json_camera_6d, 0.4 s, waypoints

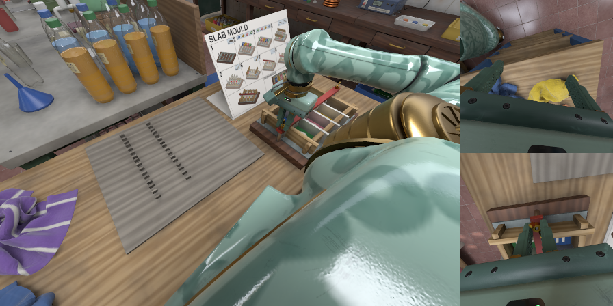R 166 -88 531, 1 59 81, -71 -56 42, 16. L -474 518 -9, -1 58 81, -98 18 -14, 110. Base. Head -48 54. Camera 1309, 0 -59 -81
{"right": {"position": [0.166, -0.088, 0.531], "rotation": [-0.701, 0.584, -0.410, -0.713, -0.563, 0.418], "gripper": 0.016}, "left": {"position": [-0.474, 0.518, -0.009], "rotation": [0.222, 0.795, -0.565, -0.975, 0.176, -0.135], "gripper": 0.110}, "base": [0.000, 0.000, 0.000], "head": [-0.837, 0.943]}

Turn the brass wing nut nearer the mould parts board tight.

{"right": {"position": [0.167, -0.088, 0.531], "rotation": [-0.983, -0.141, 0.119, 0.184, -0.795, 0.578], "gripper": 0.014}, "left": {"position": [-0.474, 0.517, -0.008], "rotation": [0.222, 0.795, -0.565, -0.975, 0.176, -0.135], "gripper": 0.110}, "base": [0.000, 0.000, 0.000], "head": [-0.836, 0.943]}
